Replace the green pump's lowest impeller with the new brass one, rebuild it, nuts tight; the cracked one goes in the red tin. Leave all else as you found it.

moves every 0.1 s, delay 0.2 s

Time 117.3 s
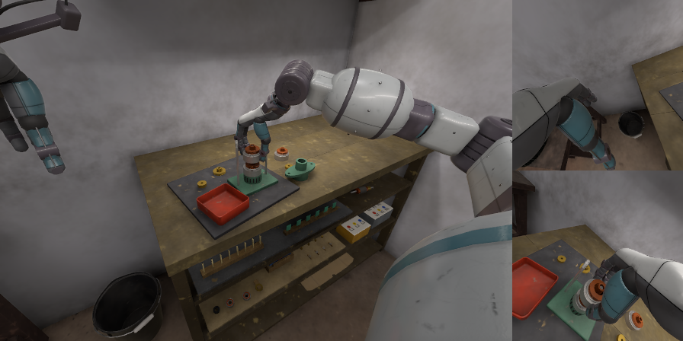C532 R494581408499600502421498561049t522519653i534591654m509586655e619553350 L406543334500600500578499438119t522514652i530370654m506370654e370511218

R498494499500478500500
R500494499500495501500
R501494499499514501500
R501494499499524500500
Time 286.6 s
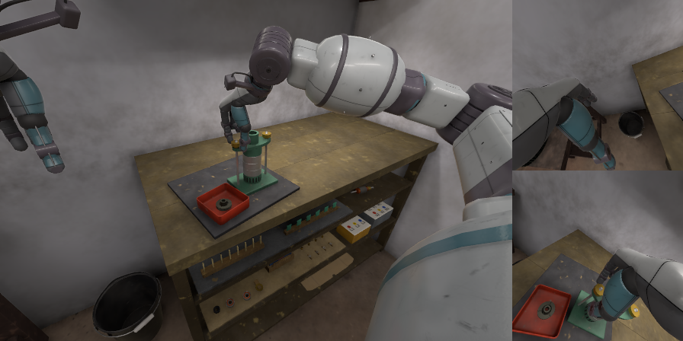C532 R485566397500600500442499581027t521526653i522593655m509554593e611541357 L406543334500600500578499438119t522514652i530370654m506370654e370510218

R482500501i500499500
R491500499
hold
hold
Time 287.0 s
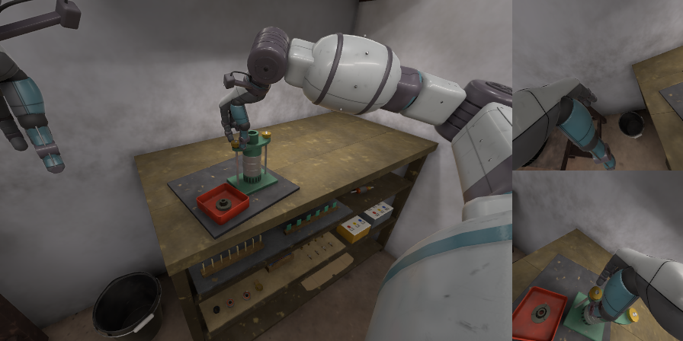C532 R481566398500600500442500581025t521526653i522589655m509554593e609536358 L406543334501600500578499438119t522514652i530370654m506370654e371510218

hold
hold
R499499500
hold
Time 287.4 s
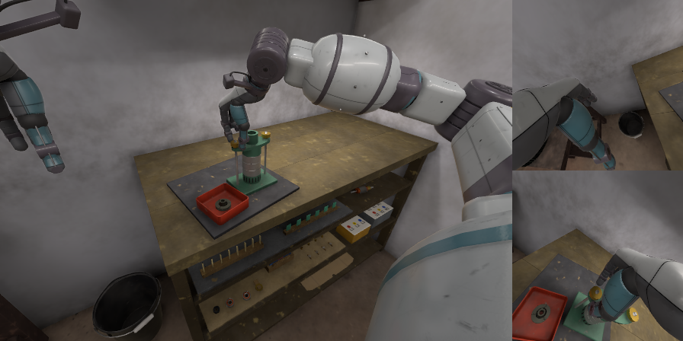C532 R481566398500600500442500581025t521526653i522589655m509554593e608536358 L406543334500600500578499438119t522514652i530370654m506370654e370510218

hold
hold
R499492500
R499485500500498500500
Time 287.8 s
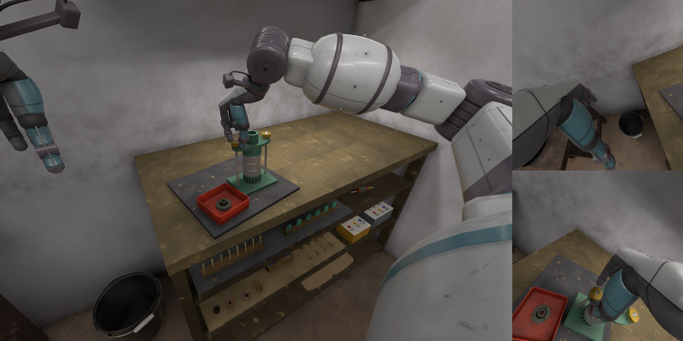C532 R481566398500600500442500581025t521526653i522589655m509554593e608536358 L406543334500600500578499438119t522514652i530370654m506370654e370510218

R500486500500492500500
R501494500500486500500
R501498500500483500500
R501499501500482500500
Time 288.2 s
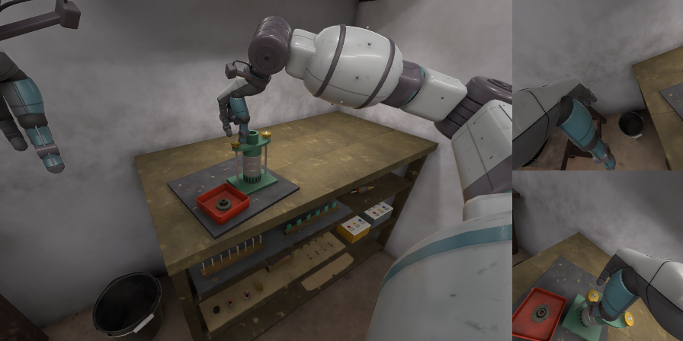C532 R481561398500600500436500577025t521526653i522589655m509554593e608535359 L406543334500600500578499438119t522514652i530370654m506370654e371510218

R500498501500481501500
R500498500499481501500
R500498500499482500500
R500499500500482500500
